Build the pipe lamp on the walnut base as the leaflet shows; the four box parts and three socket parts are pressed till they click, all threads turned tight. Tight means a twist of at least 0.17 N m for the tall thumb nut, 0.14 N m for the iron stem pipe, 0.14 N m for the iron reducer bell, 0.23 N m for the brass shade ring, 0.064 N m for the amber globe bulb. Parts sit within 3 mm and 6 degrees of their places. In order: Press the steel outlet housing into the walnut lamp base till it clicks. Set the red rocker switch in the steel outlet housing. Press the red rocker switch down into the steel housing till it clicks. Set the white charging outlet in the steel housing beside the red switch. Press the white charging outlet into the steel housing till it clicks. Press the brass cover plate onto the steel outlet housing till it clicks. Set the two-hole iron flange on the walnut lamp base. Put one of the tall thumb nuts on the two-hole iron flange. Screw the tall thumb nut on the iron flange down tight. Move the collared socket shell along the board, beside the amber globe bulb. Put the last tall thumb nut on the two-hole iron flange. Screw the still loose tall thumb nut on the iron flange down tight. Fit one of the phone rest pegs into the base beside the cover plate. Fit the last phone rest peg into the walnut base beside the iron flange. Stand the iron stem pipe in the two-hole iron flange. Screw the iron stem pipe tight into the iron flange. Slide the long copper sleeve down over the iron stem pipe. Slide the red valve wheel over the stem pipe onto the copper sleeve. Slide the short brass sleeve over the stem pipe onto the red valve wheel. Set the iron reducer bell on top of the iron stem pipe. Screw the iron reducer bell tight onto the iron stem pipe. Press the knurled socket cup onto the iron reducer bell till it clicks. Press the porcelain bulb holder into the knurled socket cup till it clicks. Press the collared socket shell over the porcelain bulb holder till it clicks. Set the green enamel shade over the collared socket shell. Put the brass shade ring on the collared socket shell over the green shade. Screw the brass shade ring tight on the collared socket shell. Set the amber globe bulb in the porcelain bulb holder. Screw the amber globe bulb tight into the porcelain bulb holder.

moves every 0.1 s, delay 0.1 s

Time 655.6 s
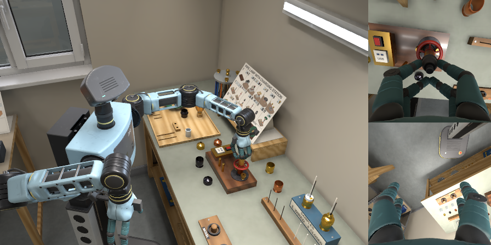C536 R462687380500600500519500598112t519434631i519566631m481566631r481434631e388653382 L567748522500600499534499406024t519520631i519480631m481494626r481506626e507695569

L500499512500573500500
L502499512500573500500
L504499511500573500500
L506499509500573500500
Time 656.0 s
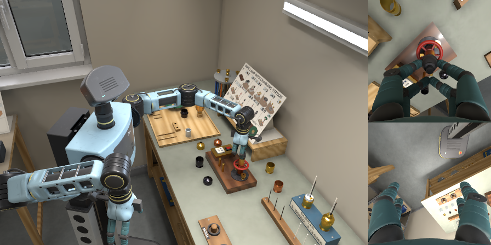C536 R462687380500600500519500598112t519434631i519566631m481566631r481434631e388653382 L567748526500600499453499412024t519520631i519480631m481494626r481506626e506696571

L508499507500573499500
L509499505500573499500
L510499503500571499500
L509499501500561500500
